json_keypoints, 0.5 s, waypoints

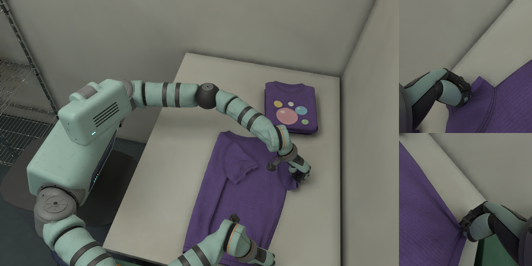R 711 -173 12, 0 0 -100, 100 1 0, 0, tips 9 37 102, 17 46 104, 4 48 104. L 788 145 11, 0 0 -100, -100 0 0, 0, tips 11 -39 102, 20 -44 104, 3 -46 103. Base. Camera 618 -514 1018, -15 60 -79, 97 25 0
{"right": {"points": [711.0, -172.6, 132.1, 701.4, -172.8, 12.1, 721.4, -172.6, 12.2], "thumb": [9.5, 36.9, 101.6], "index": [17.4, 45.6, 104.0], "middle": [3.7, 48.4, 104.3]}, "left": {"points": [787.5, 144.9, 131.5, 778.0, 145.1, 11.5, 798.0, 145.1, 11.5], "thumb": [11.3, -39.0, 101.6], "index": [20.3, -44.0, 104.2], "middle": [3.0, -46.4, 103.4]}, "base": [0.0, 0.0, 0.000]}

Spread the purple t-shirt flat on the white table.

{"right": {"points": [712.7, -173.8, 133.3, 702.8, -174.0, 13.3, 722.8, -173.9, 13.3], "thumb": [15.5, 56.9, 91.6], "index": [16.6, 31.3, 97.8], "middle": [3.8, 39.1, 100.4]}, "left": {"points": [787.3, 145.2, 134.5, 777.3, 145.6, 14.5, 797.3, 145.6, 14.5], "thumb": [15.8, -57.4, 91.4], "index": [16.1, -29.7, 97.0], "middle": [3.7, -39.6, 101.0]}, "base": [0.2, 0.0, 0.000]}
